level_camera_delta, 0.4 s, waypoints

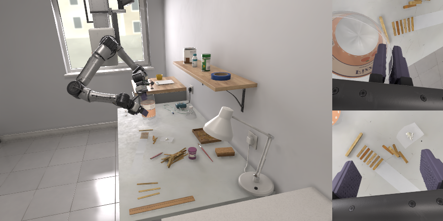R -196 562 1382, 56 70 44, 70 -12 -70, 94. L -191 538 1612, 27 91 -32, -39 -20 -90, 9. Base. Camera 791, -2 37 93, 100 4 0

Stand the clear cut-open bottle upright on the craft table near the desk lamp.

R500500500 L491493493500518501499 B500500500
